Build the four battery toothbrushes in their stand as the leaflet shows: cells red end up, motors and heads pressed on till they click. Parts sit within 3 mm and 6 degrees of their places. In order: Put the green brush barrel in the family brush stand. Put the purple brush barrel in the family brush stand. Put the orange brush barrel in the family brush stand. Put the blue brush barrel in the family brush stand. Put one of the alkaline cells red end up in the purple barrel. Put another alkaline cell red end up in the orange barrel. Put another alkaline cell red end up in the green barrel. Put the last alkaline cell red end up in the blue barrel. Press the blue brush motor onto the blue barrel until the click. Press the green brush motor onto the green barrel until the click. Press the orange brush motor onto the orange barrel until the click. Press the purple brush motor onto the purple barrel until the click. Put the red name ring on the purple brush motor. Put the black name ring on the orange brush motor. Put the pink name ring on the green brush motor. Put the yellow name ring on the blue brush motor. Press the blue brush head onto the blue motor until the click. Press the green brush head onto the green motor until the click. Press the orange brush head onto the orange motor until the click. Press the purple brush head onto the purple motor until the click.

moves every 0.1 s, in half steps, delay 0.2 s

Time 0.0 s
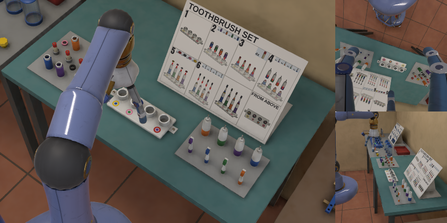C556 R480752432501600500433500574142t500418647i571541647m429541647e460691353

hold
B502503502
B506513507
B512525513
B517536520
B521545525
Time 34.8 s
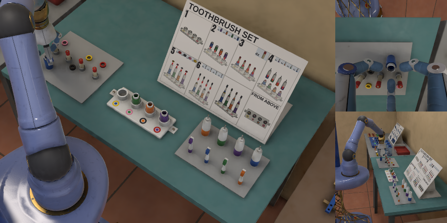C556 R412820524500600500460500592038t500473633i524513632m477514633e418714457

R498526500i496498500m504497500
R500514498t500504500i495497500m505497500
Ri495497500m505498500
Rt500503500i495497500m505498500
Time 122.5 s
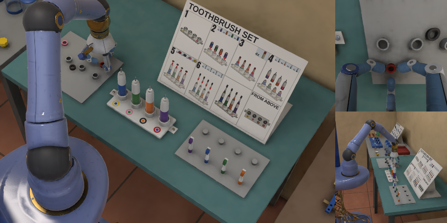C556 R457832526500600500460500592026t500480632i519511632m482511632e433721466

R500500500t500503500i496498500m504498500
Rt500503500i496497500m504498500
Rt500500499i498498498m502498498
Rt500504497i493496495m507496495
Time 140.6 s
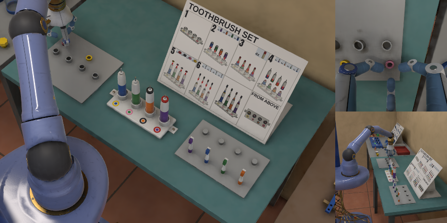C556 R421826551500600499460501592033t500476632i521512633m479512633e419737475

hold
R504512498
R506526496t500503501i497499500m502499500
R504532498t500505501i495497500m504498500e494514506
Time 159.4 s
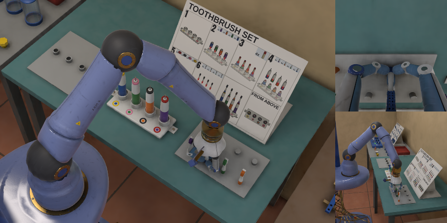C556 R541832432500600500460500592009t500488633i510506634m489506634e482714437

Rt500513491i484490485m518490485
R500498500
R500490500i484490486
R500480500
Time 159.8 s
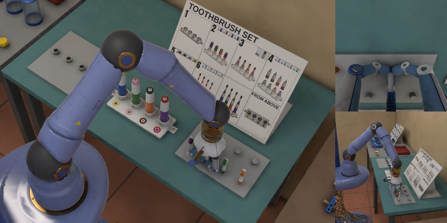C556 R541832432500600500460500592007t500488632i509506632m490506632e482714437

R500468500
R500464500
R500474498
hold
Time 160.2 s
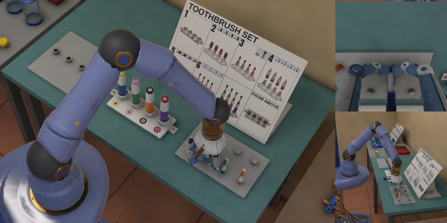C556 R541827432500600500460500592007t500488632i509506632m491506632e479711436

hold
hold
hold
R500482500
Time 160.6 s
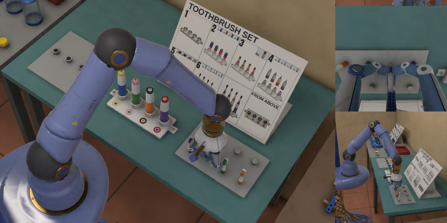C556 R541825432500600500460500592007t500488632i509506632m491506632e478711435

R498460502e478486498
R492436508e462476494
R482422518t500513491i484489485m518489485
R462422536500498502500t500515489i482488482m520488482
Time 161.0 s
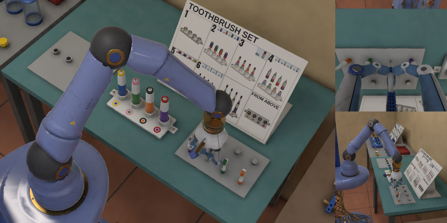C556 R540817433500600500460500592007t500488632i509506632m491506632e474708434

R445428553500496502500t500516487i480487479m521487479
R431438563t500517486i479487478m522486478
R427448567
R423458571500498502500
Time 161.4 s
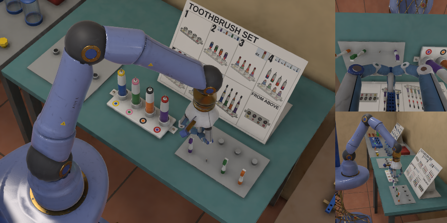C556 R530801443500600500458500591006t500488632i509506632m491505632e460699430

R421462573500496502500
R419468573
R419472575500498502500
R419476577500496502500
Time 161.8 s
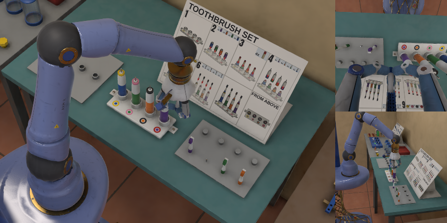C556 R513793458501600500457500590006t500488632i509506632m490505632e449695423

R419478575
R417482575500498502500
R417486575500498502500
R419490577500496500500e476502520
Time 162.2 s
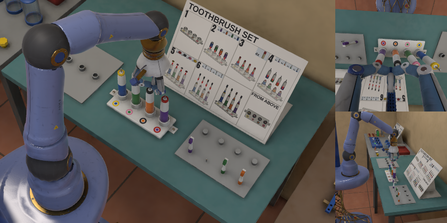C556 R495788474500600500455500589006t500488632i509506632m490505632e443693421

R421496573
R433504561
R450512545502498502500
R474520526
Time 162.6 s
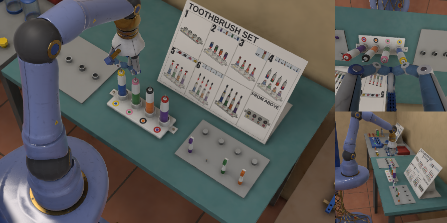C556 R479787489501600499454501589006t500488632i509506632m490505632e439694426

R490524510t500514489i483488483m519488483
R500518500t500512491i485489486m516490486
hold
hold
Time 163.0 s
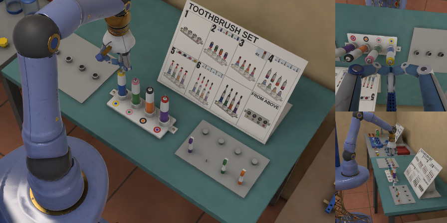C556 R475792492500600500453500588006t500488632i509506632m491505632e438695429

hold
R500504498
R500508498
R500508498
R500506500
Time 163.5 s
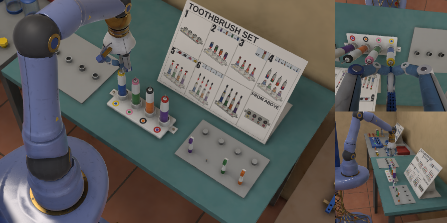C556 R475792492500600500453500588007t500488632i509505632m491505632e438695429

R500506500
R500508500
R500514500
R500518500
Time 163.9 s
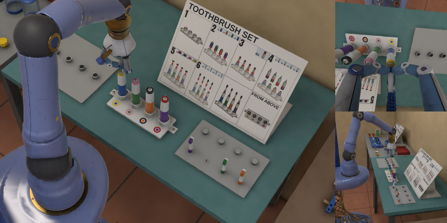C556 R475794492500600500453500588007t500488632i509505632m491505632e438696430

R500518498
R500518498t500514489i483487483m518488484
R500516498t500516487i481486481m520487481
R500516500t500517486i480485479m522486479
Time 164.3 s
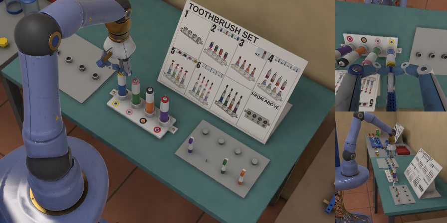C556 R475797492500600500453500588007t500488632i509505632m491505632e438696431

R500514500
hold
R500512500
R500510500
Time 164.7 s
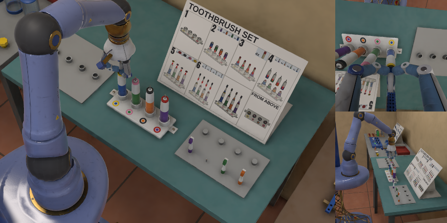C556 R475799492500600501453500588007t500488632i509505632m490505632e438696432

R500500500
R500490500t500517487i478488479m523487478
R500488500
Rt500514489i482489483m519489482
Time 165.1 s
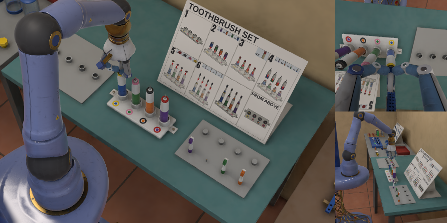C556 R475798492500600500453500588006t500488632i509505632m491505632e438696431

Rt500512491i484491486m517490485
hold
Rt500509494i487493490m513492489
R500502500t500503498i495497497m505497497
R500506500t500499500i501500500m500501500
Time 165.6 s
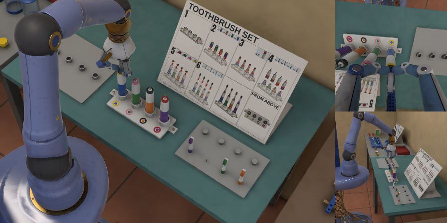C556 R475797492500600500453500588007t500488632i509505632m491505632e438696431

Rt500499500i501501500m499501500
Rt500498500i502501500m498501500
R502500500t500498499i502501499m498501499
Rt500494499i505503499m494503499
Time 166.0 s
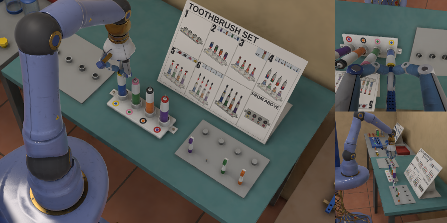C556 R475798492500600500453500588011t500486632i511506633m489507633e438696431

R500500500t500493500i507504500m493504500
Rt500495501
hold
R500496500
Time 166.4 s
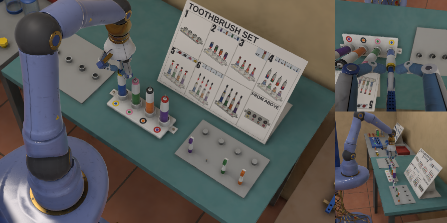C556 R475798492500600500453500588025t500479632i517510632m483510633e438696431

R500482500
R500462500
R500434500
R500414500
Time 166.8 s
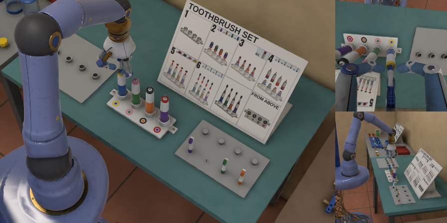C556 R475794492500600500453500588027t500478633i518511632m482511633e438695429

R500420498
R502438496
R516462486
R536478470
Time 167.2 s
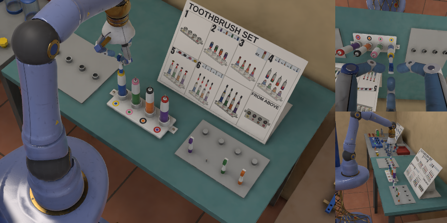C556 R476778491500600501453500588027t500478633i518511632m481511633e438693422

R558490451498502500500
R573498437
R581506429500502500500
R581510427500502500500
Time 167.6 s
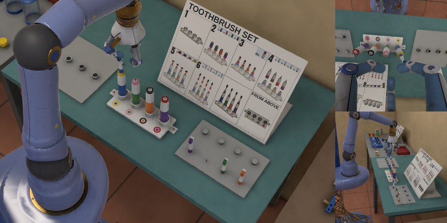C556 R487775482500600500454500589027t500478633i518511632m481511633e441693418

R581512427
R581514427498502500500
R581518427500502498500e514506516
R581520429500504498500e518508522
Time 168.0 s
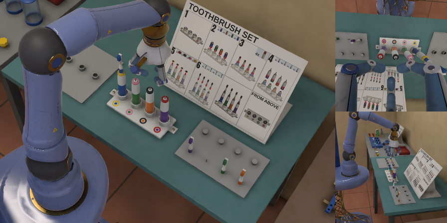C556 R504778466499600500455500589027t500478633i518511632m481511633e444693417

R579522429e526510528
R583524427
R581528429500502498500
R579532431
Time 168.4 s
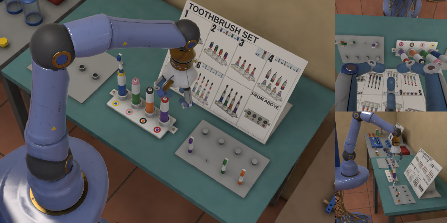C556 R522783451499600500457499590027t500478633i518511632m481511633e450695423

R577536433500502498500
R577540433498502498500
R575548433498504498500
R569556437
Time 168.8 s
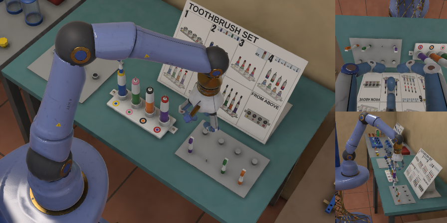C556 R538790436499600500458500591027t500478633i518511632m481511633e463700429

R561566445e568540515
R550572457500502498500e560542513
R528562476e542532508
R512546492e522518506
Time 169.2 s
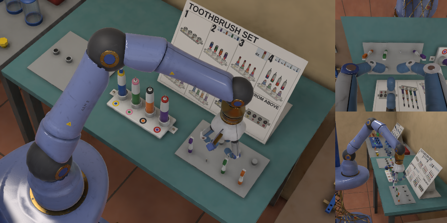C556 R552804424499600500459500591027t500478633i518511632m481511633e478709432

R502526500
hold
hold
hold
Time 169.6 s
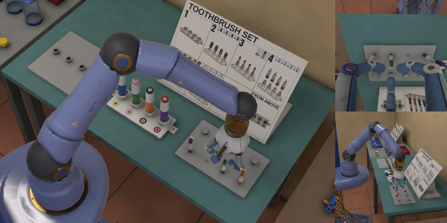C556 R553810423499600500460500592027t500478633i518511632m481511633e481712433

hold
R498512500
R498528502
R498546502
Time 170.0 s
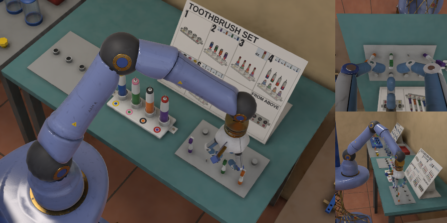C556 R553811423500600500460500592027t500478633i518511632m481511633e482712433

R500560500
R500568500
R500566498t500504500i498499500m503499500
R498552500t500506500i496498500m505497500e518524510
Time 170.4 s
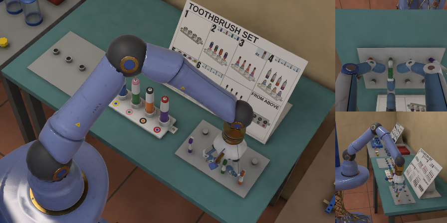C556 R553823423500600499460500592027t500478633i518511632m481511633e486716434

R498536500t500506500e512516508
R500518500t500504500i496498500m505497500e506508504
Rt500504500i496498500m505497500
Rt500504500i496498500m505497500
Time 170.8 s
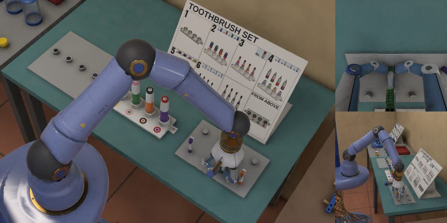C556 R553832423500600500460500592016t500485633i515509632m486508633e490720436

Rt500504500i496497500m505497500
Rt500499500i496497500m500500499
Rt500500499i500500499m502499498
Rt500508494i491495493m511494491
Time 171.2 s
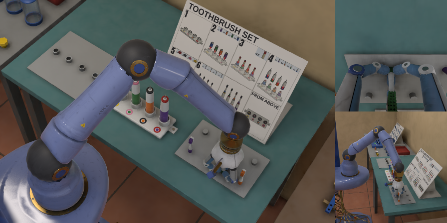C556 R553832423500600500460500592009t500487634i511506633m489506634e490720436

Rt500514490i485492486m518490485
Rt500514491i484491487m518489485
R498498500
R498490500
